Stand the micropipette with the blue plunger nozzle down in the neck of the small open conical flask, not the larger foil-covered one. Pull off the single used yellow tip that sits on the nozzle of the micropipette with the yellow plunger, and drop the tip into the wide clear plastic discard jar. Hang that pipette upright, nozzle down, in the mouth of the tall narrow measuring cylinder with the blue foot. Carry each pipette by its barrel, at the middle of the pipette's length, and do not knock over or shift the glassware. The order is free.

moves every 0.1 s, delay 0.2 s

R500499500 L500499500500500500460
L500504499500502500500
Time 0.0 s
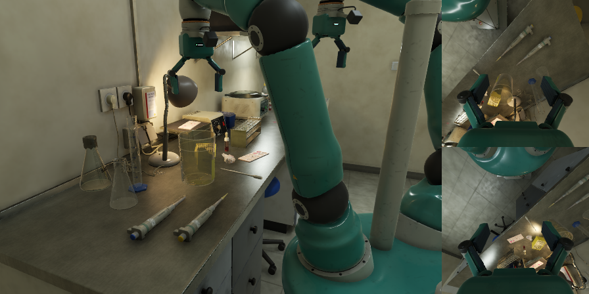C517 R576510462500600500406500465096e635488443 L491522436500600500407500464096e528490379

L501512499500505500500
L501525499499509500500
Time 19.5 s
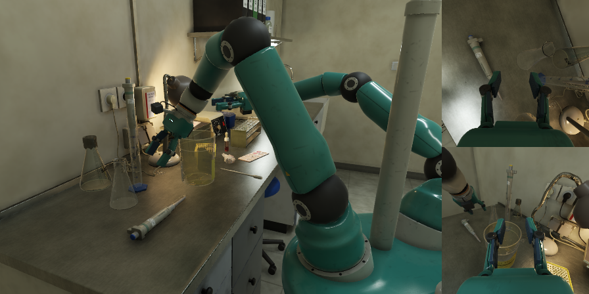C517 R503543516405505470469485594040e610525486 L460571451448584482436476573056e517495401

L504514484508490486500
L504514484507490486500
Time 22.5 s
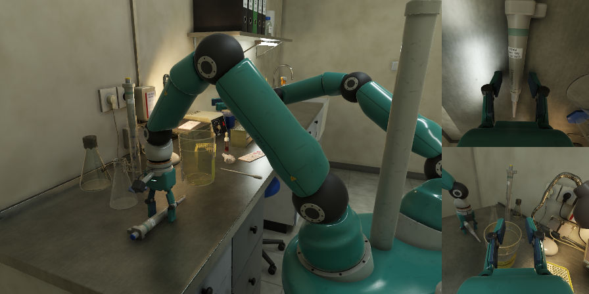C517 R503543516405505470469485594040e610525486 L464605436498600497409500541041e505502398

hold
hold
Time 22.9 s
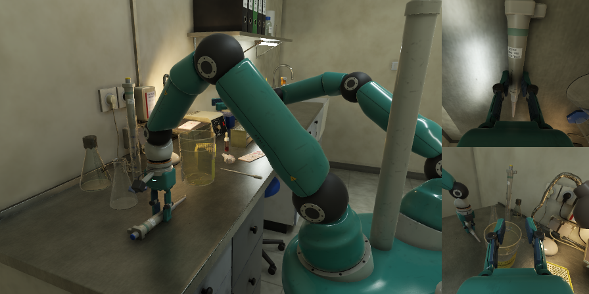C517 R503543516405505470469485594040e610525486 L464605436498600497409500541022e505502398

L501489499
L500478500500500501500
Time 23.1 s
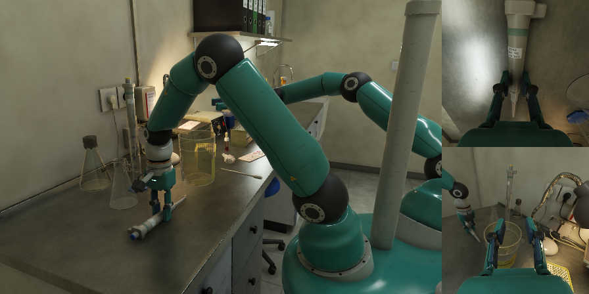C517 R503543516405505470469485594040e610525486 L464605436499600496409500541022e505502398

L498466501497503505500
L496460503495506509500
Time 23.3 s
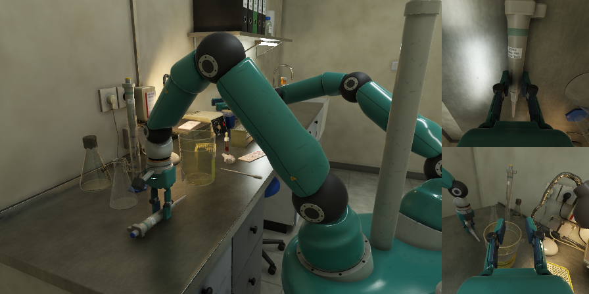C517 R503543516405505470469485594040e610525486 L464601436498600497409499541022e507500396

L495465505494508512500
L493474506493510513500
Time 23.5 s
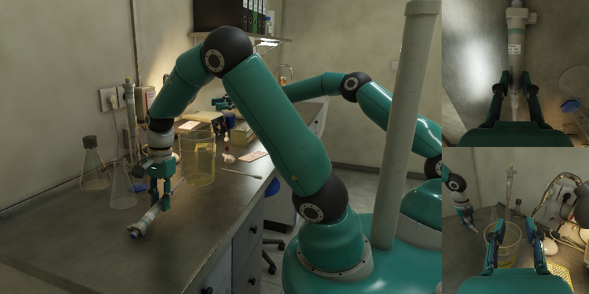C517 R503543516405505470469485594040e610525486 L463593436491599493411495545024e511498395

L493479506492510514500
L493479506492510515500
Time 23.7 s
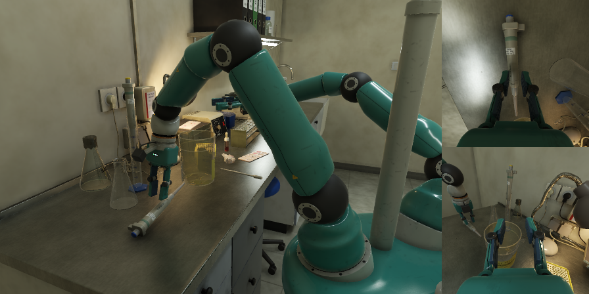C517 R503543516405505470469485594040e610525486 L462587438481598489415489552020e513496395

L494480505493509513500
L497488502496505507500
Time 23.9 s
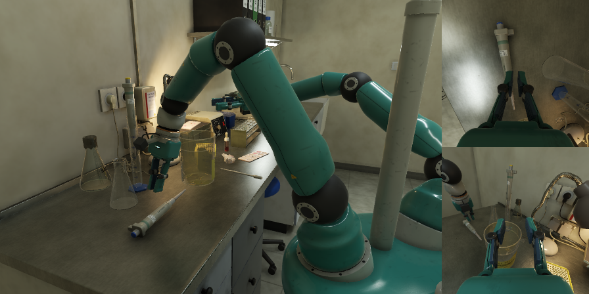C517 R503543516405505470469485594040e610525486 L460583439469594485421483559000e515495395

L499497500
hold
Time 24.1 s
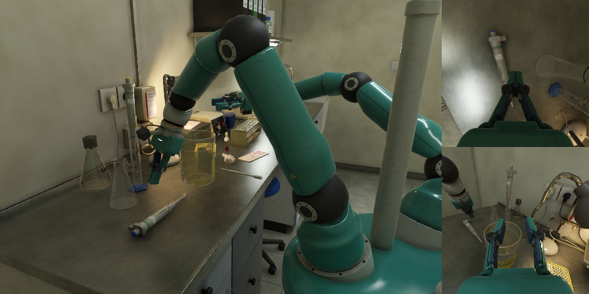C517 R503543516405505470469485594040e610525486 L460580440463591484425481563000e516495395

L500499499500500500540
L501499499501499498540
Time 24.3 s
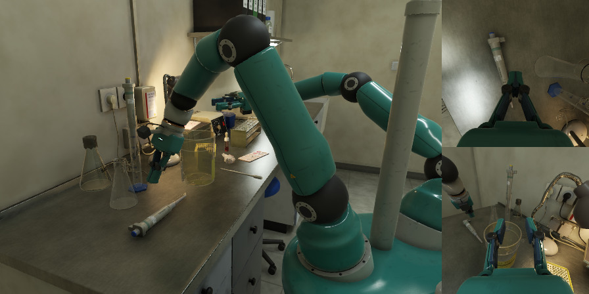C517 R503543516405505470469485594040e610525486 L459580440462591483425481563000e516495395

L502501499502497496540
L503504498504495492540
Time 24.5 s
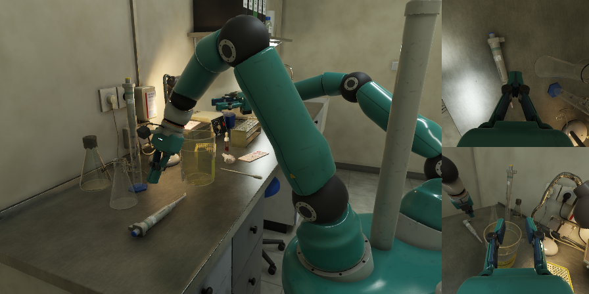C517 R503543516405505470469485594040e610525486 L460580440464592484424481563003e516495395

L504506497506493489540
L505506497507492488528
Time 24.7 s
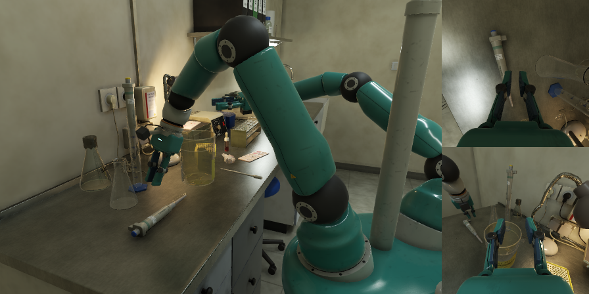C517 R503543516405505470469485594040e610525486 L460582439471595486420485558035e515495395

L505506497507492487500
L505506498506492487500
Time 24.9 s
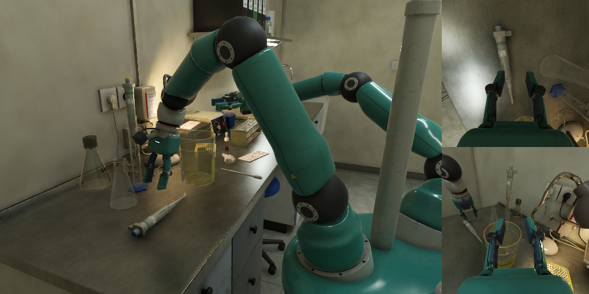C517 R503543516405505470469485594040e610525486 L461583439479597488417488554056e514496395

L504506498506493488500
L503504499505494492500
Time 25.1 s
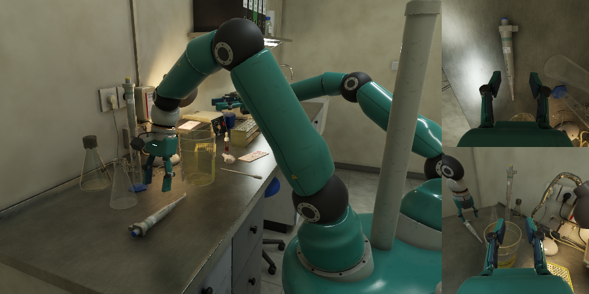C517 R503543516405505470469485594040e610525486 L462585439491599493412496547056e512497395

L502502499503496495500
L502500499
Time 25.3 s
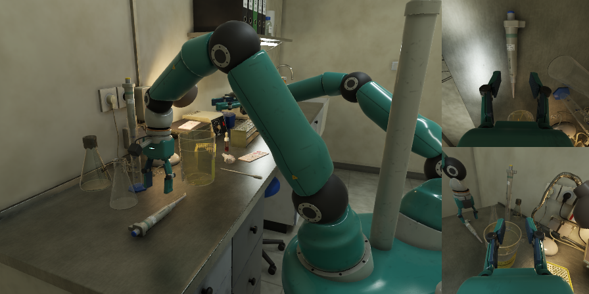C517 R503543516405505470469485594040e610525486 L463586439496600495410498544056e511497395

hold
hold
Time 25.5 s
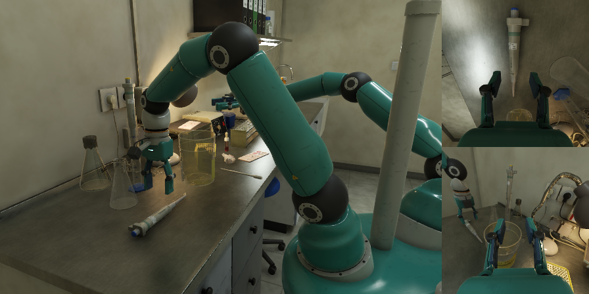C517 R503543516405505470469485594040e610525486 L463586438498600496410500543056e511498395

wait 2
L500505500500500499500
L501514500
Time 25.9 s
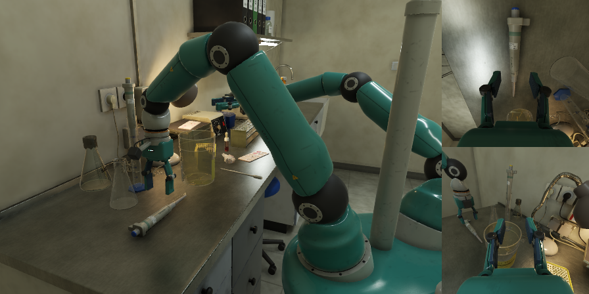C517 R503543516405505470469485594040e610525486 L463586438498600496410500543056e511497395

L502526500500499500500
L503534501
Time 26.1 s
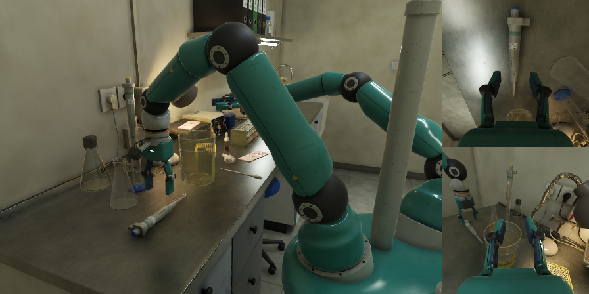C517 R503543516405505470469485594040e610525486 L463588439499600496410501543056e510498396

L503533501
L501526500501500500500
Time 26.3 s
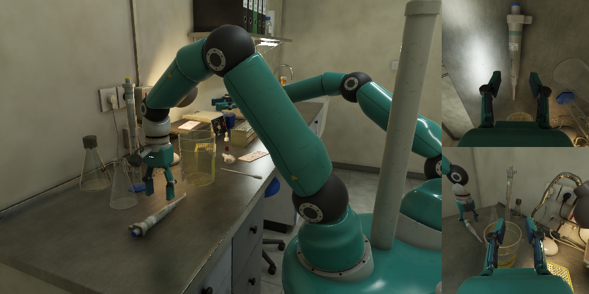C517 R503543516405505470469485594040e610525486 L464595439499600496409501542056e507500397

L500516499
L501508499
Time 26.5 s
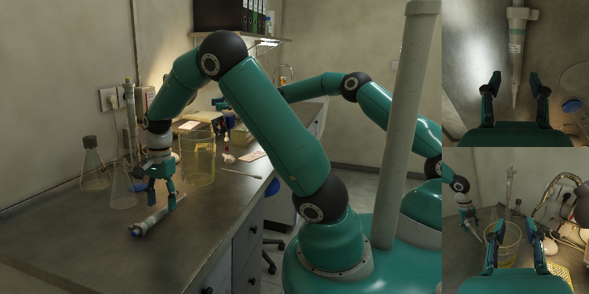C517 R503543516405505470469485594040e610525486 L464603439499600497409500542056e505502399

hold
hold
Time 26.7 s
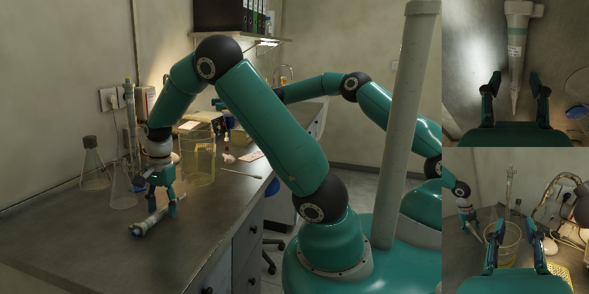C517 R503543516405505470469485594040e610525486 L464605439499600497409500542056e504503399

hold
L500499499500500500460
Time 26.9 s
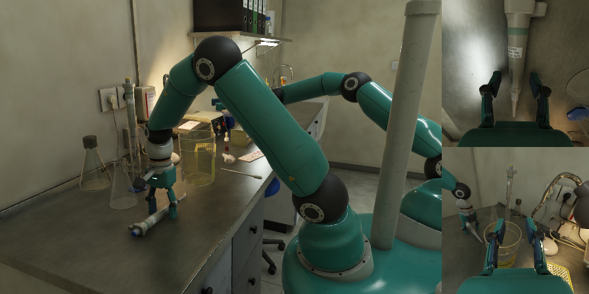C517 R503543516405505470469485594040e610525486 L464605439499600497409500542056e504503399

L500499499500500500460
L500499500500500500460
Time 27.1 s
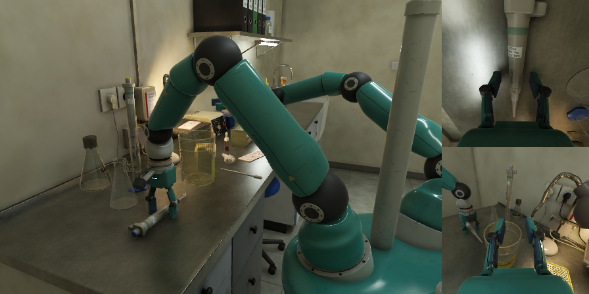C517 R503543516405505470469485594040e610525486 L464605439499600497409500542056e504503399

L500499500500500500460
L500499499500500500464
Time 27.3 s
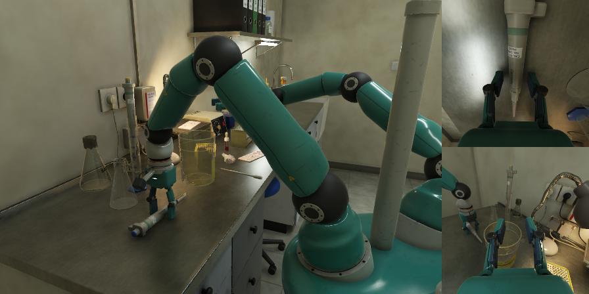C517 R503543516405505470469485594040e610525486 L464605439499600497409500542036e504503400

hold
hold
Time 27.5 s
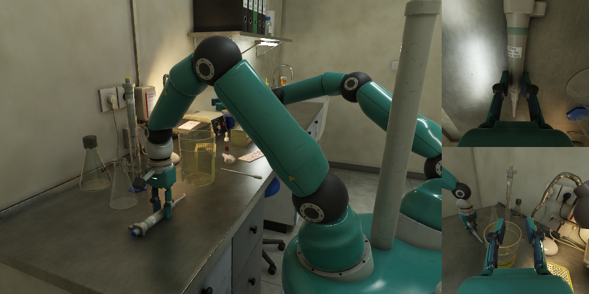C517 R503543516405505470469485594040e610525486 L464605439499600497409500542022e504503400

hold
hold
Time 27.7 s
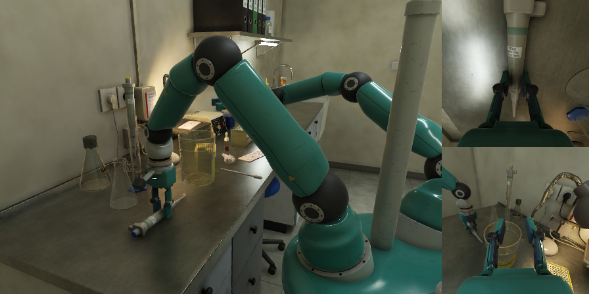C517 R503543516405505470469485594040e610525486 L464605439499600497409500542022e504503400

hold
L500489500
L500478500499500501500
L498466501497503505500
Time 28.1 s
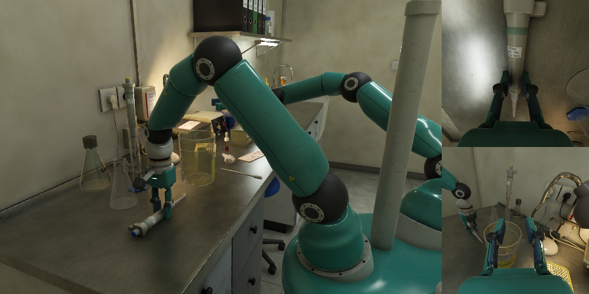C517 R503543516405505470469485594040e610525486 L464605439499600497409500542022e504502399

L496460502495506509500
L495464504494509512500
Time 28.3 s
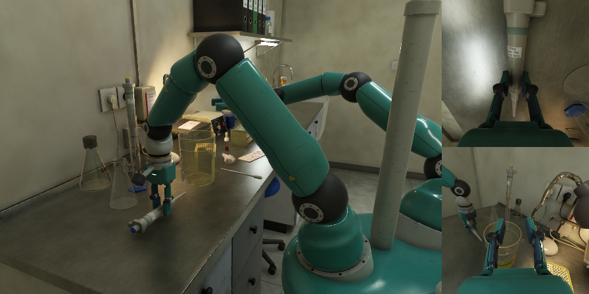C517 R503543516405505470469485594040e610525486 L464597439496600495410498543022e507500398

L493473505493510513500
L493478505492510514500
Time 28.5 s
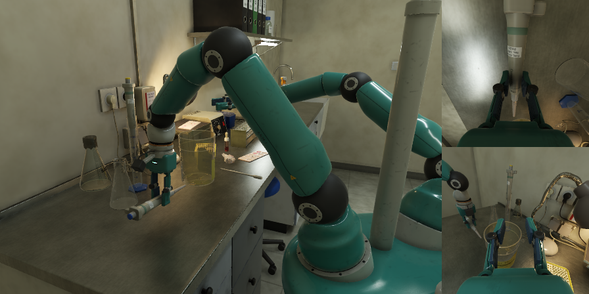C517 R503543516405505470469485594040e610525486 L463589440486599491413492549022e511497397

L493478505492510515500
L493477505493510515500
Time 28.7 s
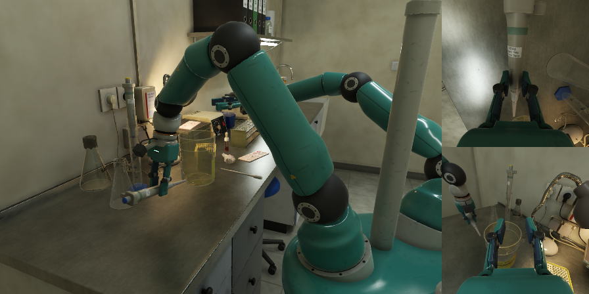C517 R503543516405505470469485594040e610525486 L461586441479597488417488555022e513496397

L493477505493510514500
L493478505492510514500
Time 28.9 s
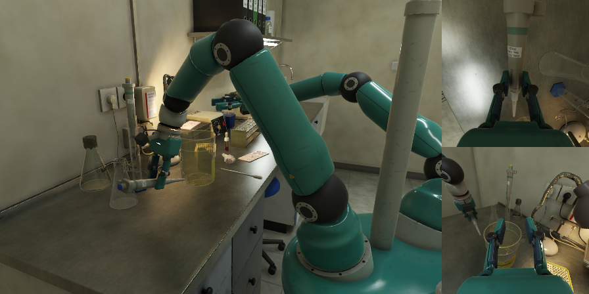C517 R503543516405505470469485594040e610525486 L460581442467593485423483562022e515495397

L494478505492510515500
L494478505492511515500
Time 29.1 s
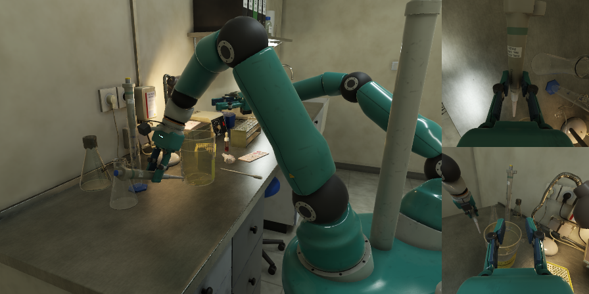C517 R503543516405505470469485594040e610525486 L458577443456588483430479568022e516495397

L494477505493511515500
L493477505493510515500
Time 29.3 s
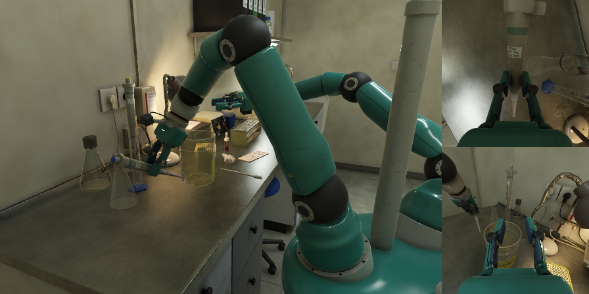C517 R503543516405505470469485594040e610525486 L457572445445581481439475575022e518494397

L493477505492510514500
L494477506492510514500
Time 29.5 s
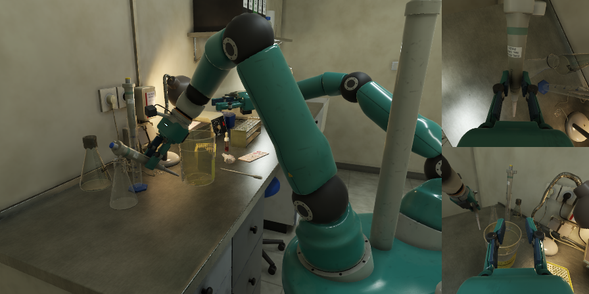C517 R503543516405505470469485594040e610525486 L455567446435573482448473581022e519493396

L494477506492510515500
L494477505493510515500
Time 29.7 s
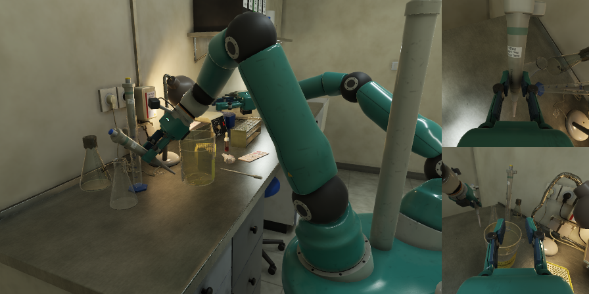C517 R503543516405505470469485594040e610525486 L454563447426565483457474586022e519493396

L494477505493510515500
L494477505492510515500
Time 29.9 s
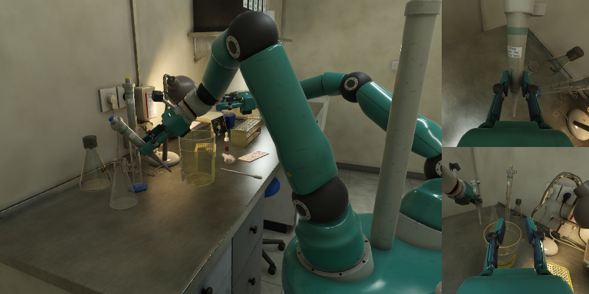C517 R503543516405505470469485594040e610525486 L452557449416553486469475592022e520493396

L494478506492510514500
L494477506492510514500
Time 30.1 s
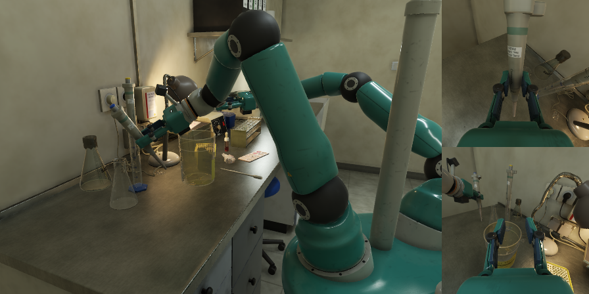C517 R503543516405505470469485594040e610525486 L451553450411545489477476594022e521492395

L494477505493510515500
L495477505493511515500
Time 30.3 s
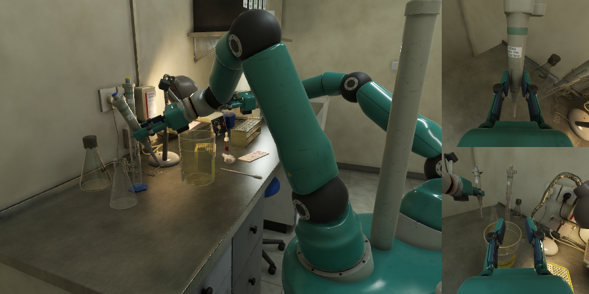C517 R503543516405505470469485594040e610525486 L450549451407535494486480597022e521492395

L495477506492511515500
L495477506492510514500
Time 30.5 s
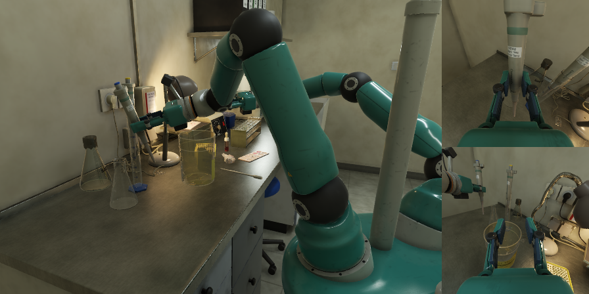C517 R503543516405505470469485594040e610525486 L448544453403524500496485599022e521492393

L495478505493509513500
L496483504495508511500
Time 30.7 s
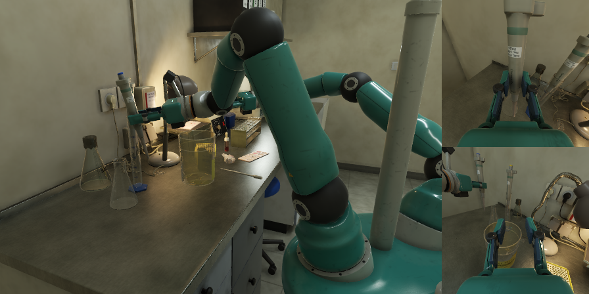C517 R503543516405505470469485594040e610525486 L447538455401511508507493599022e521492392

L498488502497505508500
L499494501498502504500
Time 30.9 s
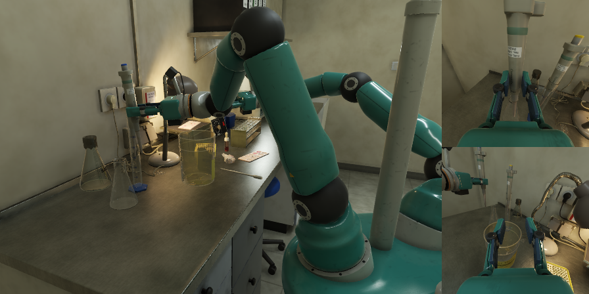C517 R503543516405505470469485594040e610525486 L446535455401505513512497599022e522492391

L500497500
hold
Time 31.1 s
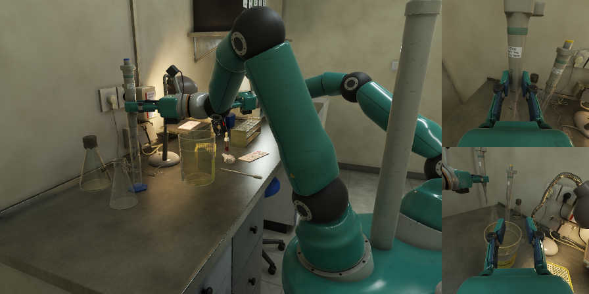C517 R503543516405505470469485594040e610525486 L445533456401500516516500599022e521492391

hold
hold
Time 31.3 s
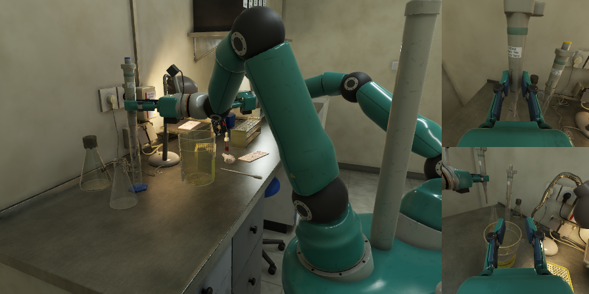C517 R503543516405505470469485594040e610525486 L445533456401500516516500599022e522492391

L494500500
L487503501
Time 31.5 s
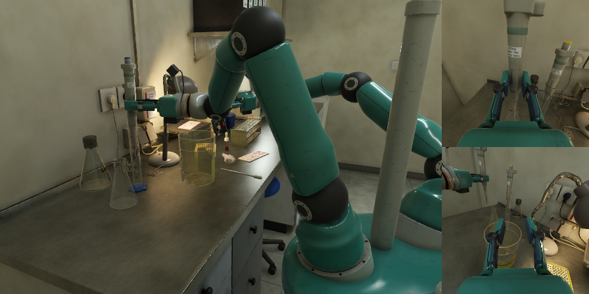C517 R503543516405505470469485594040e610525486 L445533456401500516516500599022e522492391

L477508502
L471512503
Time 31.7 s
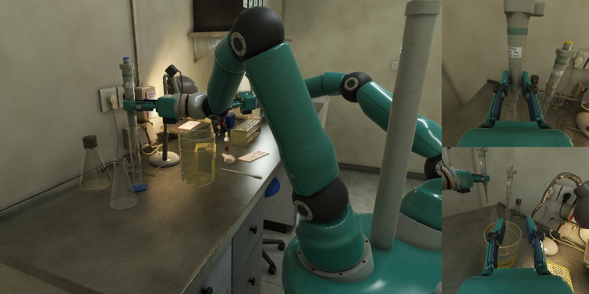C517 R503543516405505470469485594040e610525486 L443534456401500516516500599022e520492392

L477524503
L487535501
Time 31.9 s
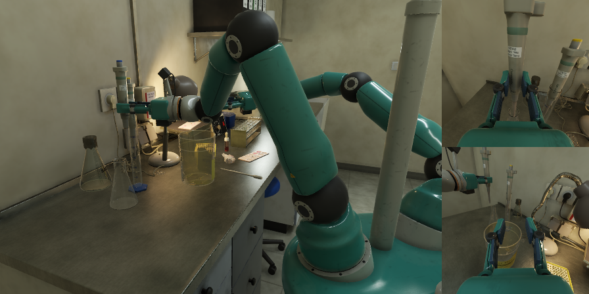C517 R503543516405505470469485594040e610525486 L436536457401500516516500599022e517494395

L495541500
L499542499499500500500
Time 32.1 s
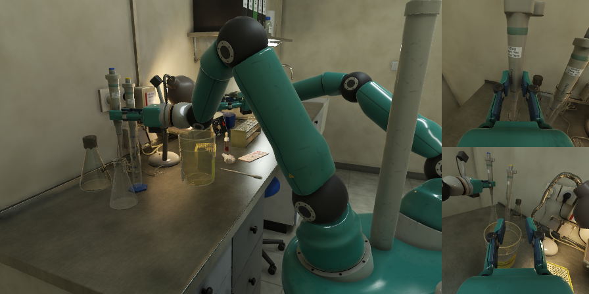C517 R503543516405505470469485594040e610525486 L433546458401500516516500599022e513497399

L501539499
L501534499
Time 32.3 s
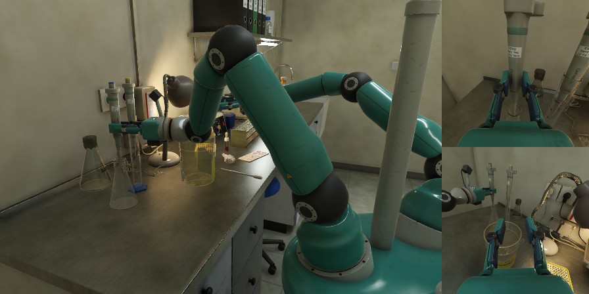C517 R503543516405505470469485594040e610525486 L433556458401500516516501599022e509500404

L500527499
L500521500
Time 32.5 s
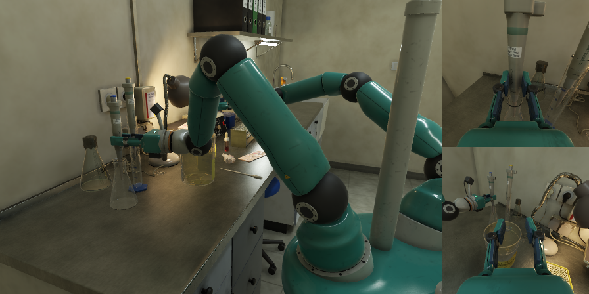C517 R503543516405505470469485594040e610525486 L433562458401500516516501599022e505504408

L500514499
L501508499
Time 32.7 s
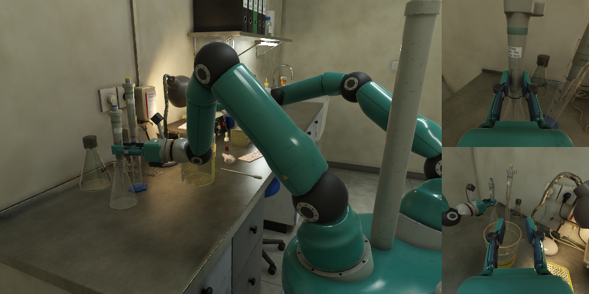C517 R503543516405505470469485594040e610525486 L433567458401500516516501599022e502507410

L501503499
hold
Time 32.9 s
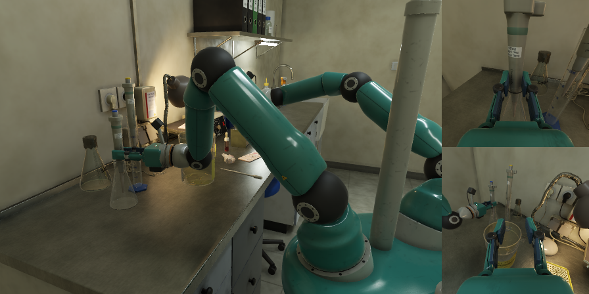C517 R503543516405505470469485594040e610525486 L433569458401500516516501599022e501508411

hold
L500498500500500500528
